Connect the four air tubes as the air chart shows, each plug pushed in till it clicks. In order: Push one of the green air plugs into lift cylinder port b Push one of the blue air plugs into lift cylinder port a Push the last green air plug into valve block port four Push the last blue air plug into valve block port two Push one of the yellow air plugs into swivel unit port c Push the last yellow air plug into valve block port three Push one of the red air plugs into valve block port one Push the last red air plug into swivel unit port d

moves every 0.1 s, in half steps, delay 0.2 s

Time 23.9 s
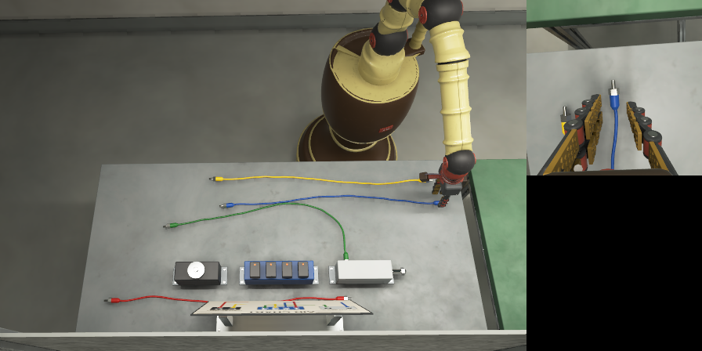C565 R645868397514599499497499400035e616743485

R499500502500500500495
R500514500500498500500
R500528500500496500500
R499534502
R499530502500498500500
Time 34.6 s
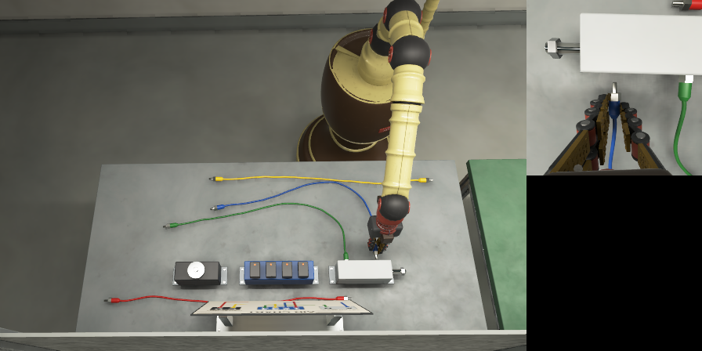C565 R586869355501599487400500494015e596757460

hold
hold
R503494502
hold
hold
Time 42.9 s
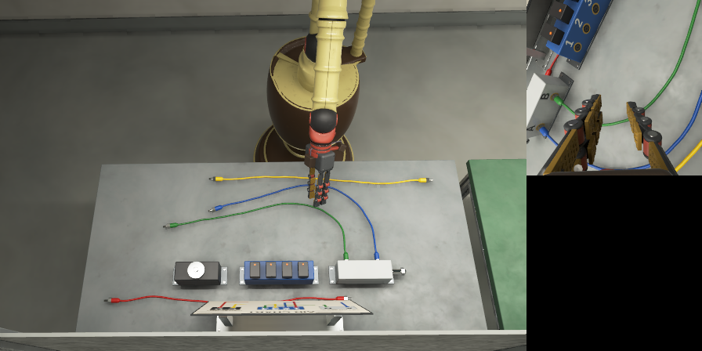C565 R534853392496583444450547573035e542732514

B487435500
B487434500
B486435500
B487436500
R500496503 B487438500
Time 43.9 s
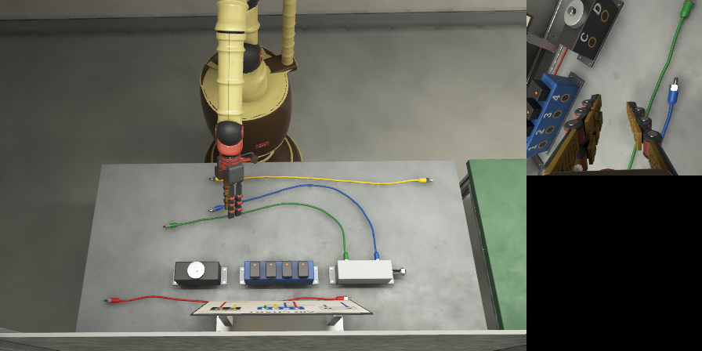C565 R465853383496583444450547573035e473732505

B491455500
B492459500
B493463500
B493468500
B494473500
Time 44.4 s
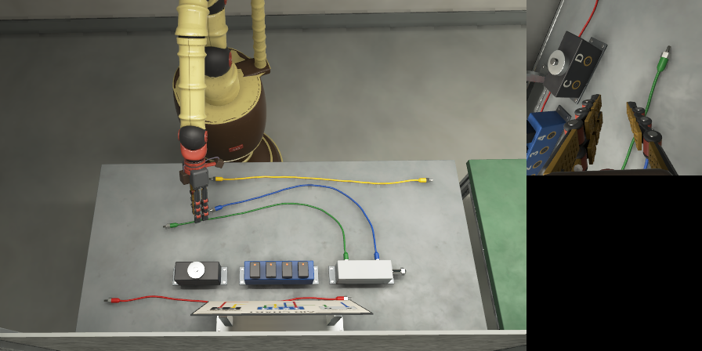C565 R437853379496583444450547573035e444732501

B496478500
B497483500
B497488500
hold
hold
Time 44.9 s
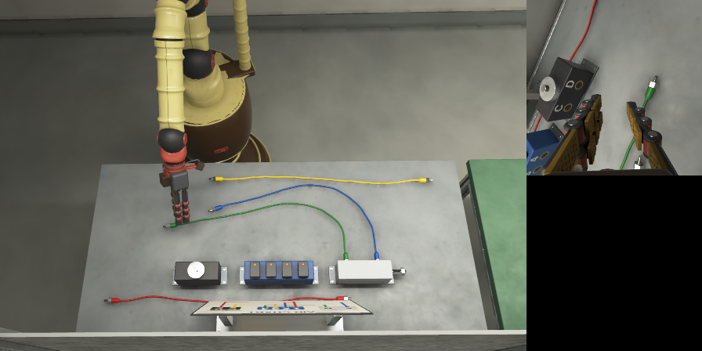C565 R425853377496583444450547573035e432732499

hold
hold
hold
R490504503508504499500
R483512503517510497500
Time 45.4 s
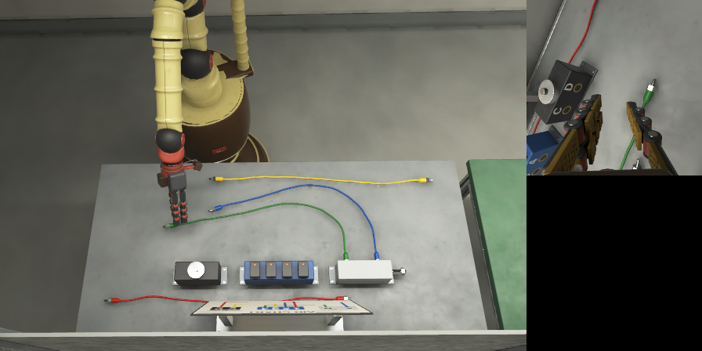C565 R424853378496583444450547573035e432732499

R480522500525516496500
R482528501532522497500
R482532504541528498500
R482532504543530499500
R485532504539528501500
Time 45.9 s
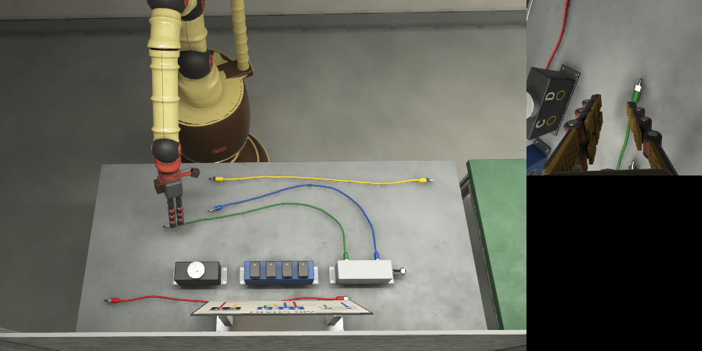C565 R421858378493591460460534585035e431733490

R488528503532524504500
R489522504524518505500
R492516504515512503500
R496508505507506500500
R498500503502502501500
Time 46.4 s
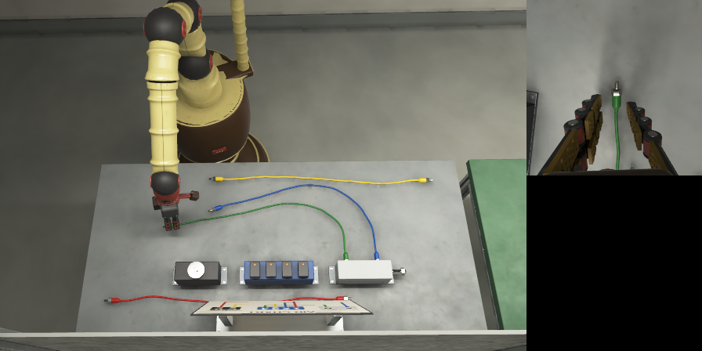C565 R417867378487599494481503598035e431738469

R500496503
hold
hold
hold
R499498502
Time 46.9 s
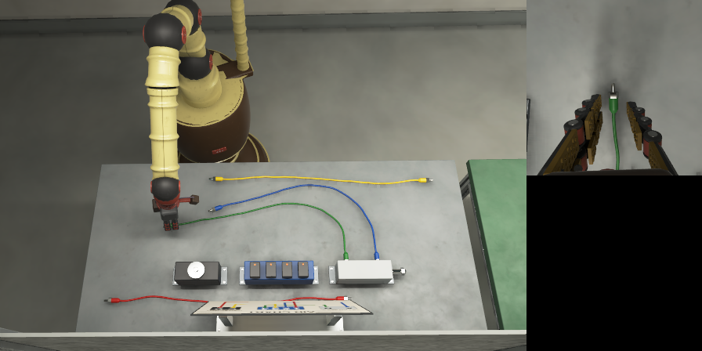C565 R417868378486599498484500599035e431739466

hold
R499498502
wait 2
R503514502500500500495
R506530502500502500500
R506536502
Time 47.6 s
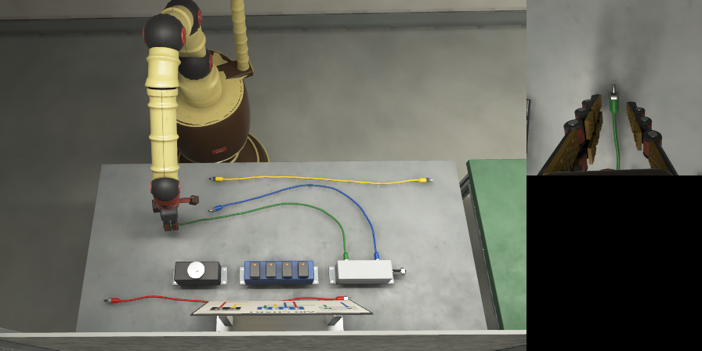C565 R416868378486599498484500599035e430740466

R504528501
R502520504
R500512503498500499500
R500504503
hold
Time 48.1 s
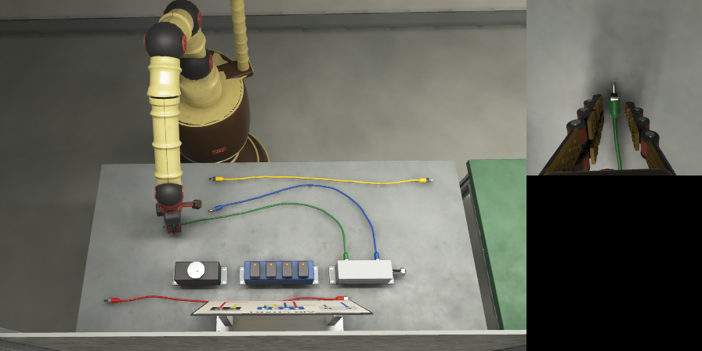C565 R417877378486599498485500599030e431743462

hold
R500500503500500500469
hold
hold
hold
hold
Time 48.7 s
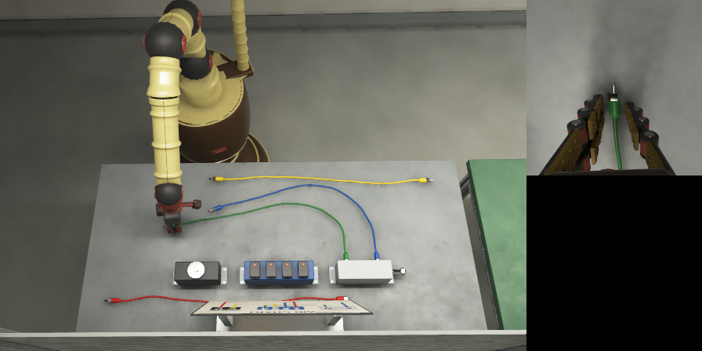C565 R417877378487599497485501599030e430743462

hold
hold
hold
hold
hold
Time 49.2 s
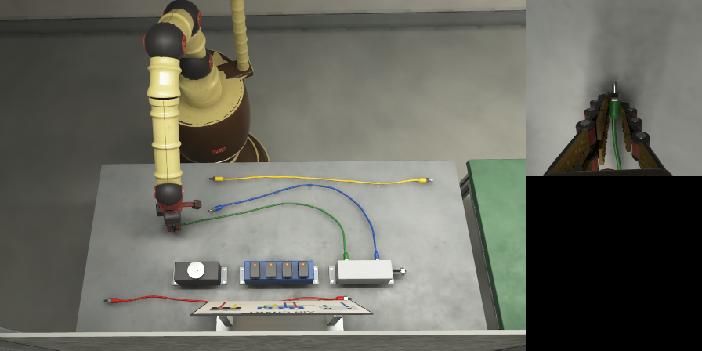C565 R417877378487599497485501599016e430743462

hold
hold
R504478501500498500500
R512460497497494500500
R530450493487484498500
R547456490476476495500
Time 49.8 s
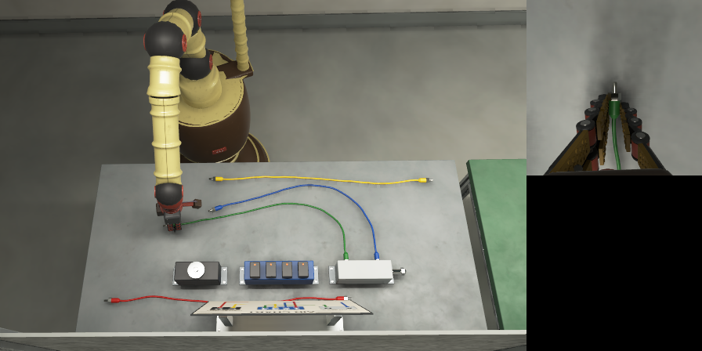C565 R418875378487599497484501599015e431742462

R558462486468468493500
R563472485462462494500
R565480486459460495500
R568484486461460496500
R571486485467456501500
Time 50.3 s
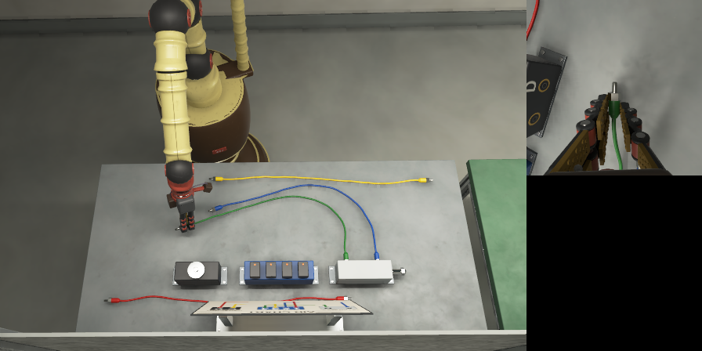C565 R434865374496594465456529585015e434736480

R575488486474454508500
R580490487483452513500
R582492486491450516500
R582496486497450518500
R581500485503450520500
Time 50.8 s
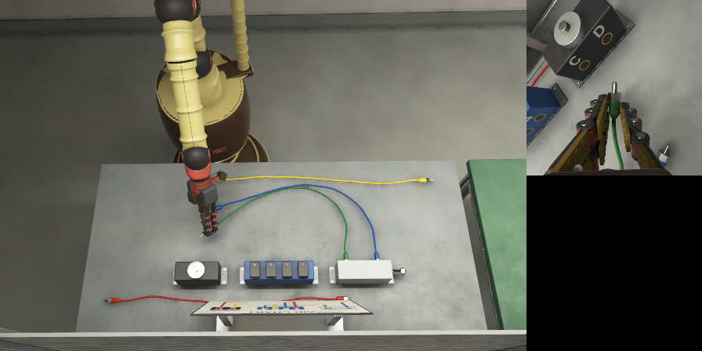C565 R451863370506585448427539555015e436735485

R578500485512454521500
R573502485521458523500
R569506484528460523500
R564508480530462520500
R558510476530466517500
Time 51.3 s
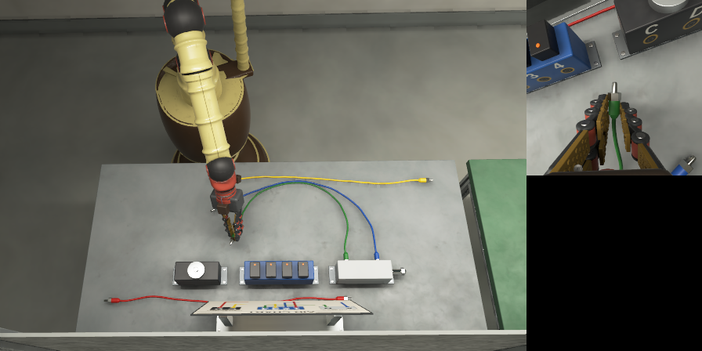C565 R474864365508593464403515519015e445738472

R549512474527472515500
R536514472519478511500
R524512471512482507500
R512506474506490502500
R501502481
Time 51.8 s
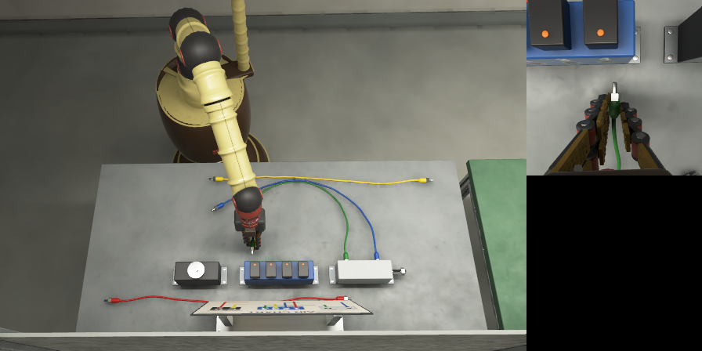C565 R486868359501599485400501497015e453745456

R497498490
hold
hold
hold
hold
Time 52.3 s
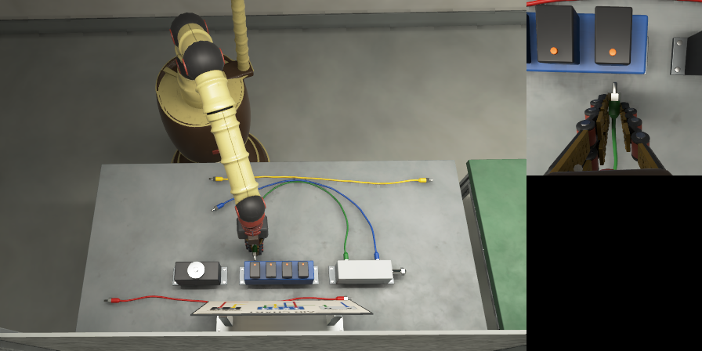C565 R488869355501599487400501494015e455749451

hold
R497496500
hold
R496496502
R496496502
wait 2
R498496499
R502496494502498501500
R502496491
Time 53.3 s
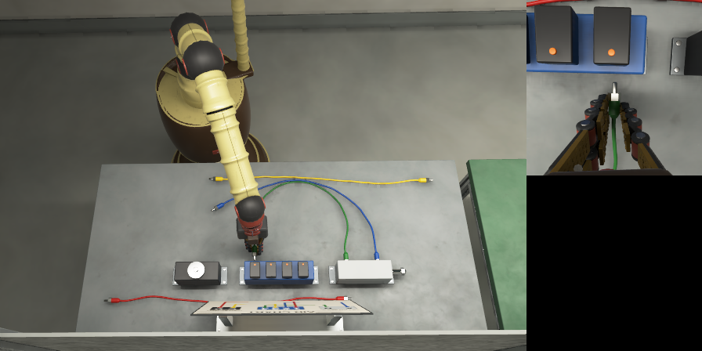C565 R487869355501599487400501494015e455749451

R500496490
R498496489
R497496490
R497496490
R498496489
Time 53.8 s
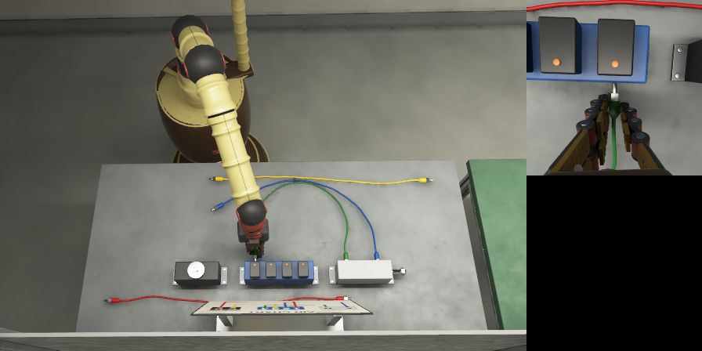C565 R488869353501599488400500494015e456750449

R498496486
R497496488
R497496488
R496496485
R496496482
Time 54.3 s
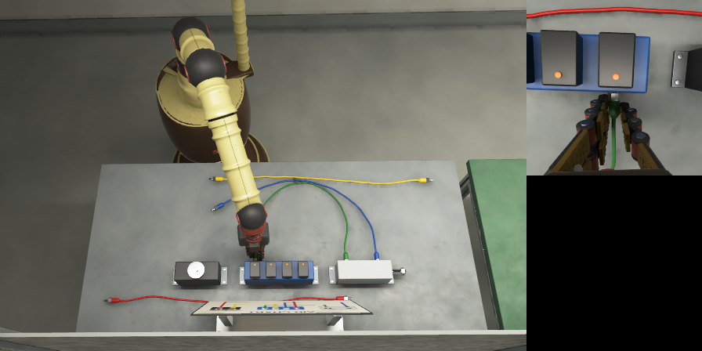C565 R488869350501599488400500493015e456752447

R497498480
R497498483
hold
R496496489
R496496495
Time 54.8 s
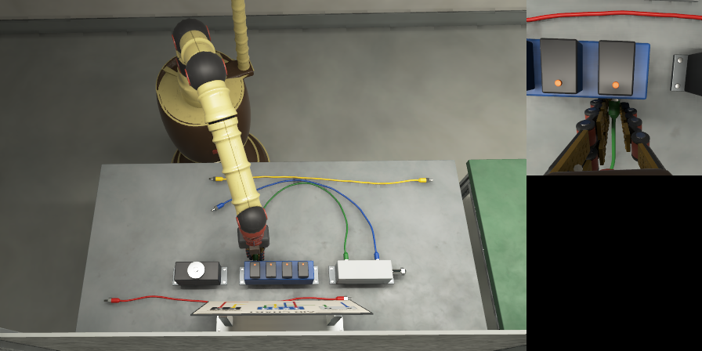C565 R488869349501599489400500493015e456753445

R496496499
R496496505
R495496506497500500500
hold
hold
